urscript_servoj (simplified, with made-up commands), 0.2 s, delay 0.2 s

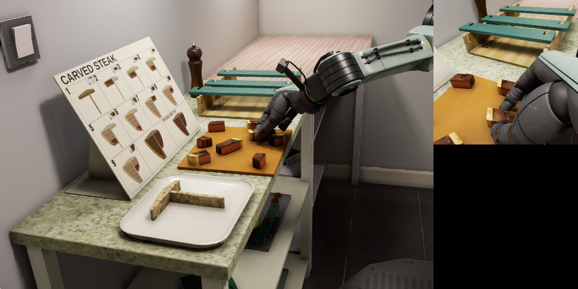R joints -52 -14 103 -52 -87 143, 439 142 32, 62 16 -77, 25 -97 0, 7, tips 19 37 148, 21 74 150, 8 52 89, -13 48 79. Torso joints 731. Camera 156 1116 437, 35 -85 -39, -93 -35 -7
servoj([-0.9065, -0.2405, 1.7938, -0.9064, -1.5227, 2.5018])
rq_move(239)
set_thumb([0.019, 0.037, 0.148])
set_index([0.021, 0.074, 0.150])
set_middle([0.008, 0.052, 0.089])
set_ring([-0.013, 0.048, 0.079])
set_torso([0.731])

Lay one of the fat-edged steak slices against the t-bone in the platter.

servoj([-0.9689, -0.2373, 1.8907, -0.9553, -1.5227, 2.3682])
rq_move(255)
set_thumb([0.020, 0.044, 0.147])
set_index([0.021, 0.067, 0.149])
set_middle([0.008, 0.052, 0.082])
set_ring([-0.013, 0.049, 0.074])
